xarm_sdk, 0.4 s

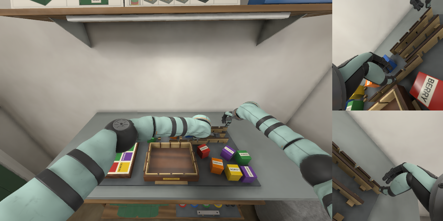R 711 -337 74, 4 0 -100, 100 5 4, 17, tips 13 24 105, 20 54 105, 5 54 105. L 593 -118 72, 4 0 -100, -100 -5 -4, 17, tips 13 -24 105, 20 -54 105, 5 -54 105. Base. Camera 159 1 539, 83 5 -56, 6 -100 -1
right.set_servo_cartesian([710.6, -337.4, 74.2, 177.5, -0.1, 93.1])
right.set_gripper_position(178)
right.move_thumb(13.0, 24.3, 104.7)
right.move_index(20.0, 53.7, 105.5)
right.move_middle(5.4, 53.9, 105.4)
left.set_servo_cartesian([592.8, -118.2, 71.5, -177.8, -0.1, -87.2])
left.set_gripper_position(180)
left.move_thumb(12.8, -24.3, 104.7)
left.move_index(19.8, -54.1, 105.2)
left.move_middle(5.3, -53.9, 105.4)
base.move(0.0, 0.0, 0.0)

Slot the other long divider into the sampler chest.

right.set_servo_cartesian([711.3, -340.9, 69.0, 177.0, 0.3, 92.6])
right.move_thumb(13.1, 24.0, 104.8)
right.move_middle(5.4, 53.8, 105.4)
left.set_servo_cartesian([593.7, -122.6, 67.7, -177.5, -0.4, -87.2])
left.set_gripper_position(174)
left.move_thumb(12.7, -25.1, 104.2)
left.move_index(19.8, -54.2, 105.2)
left.move_middle(5.3, -53.1, 105.0)
base.move(-0.1, -0.1, 0.0)
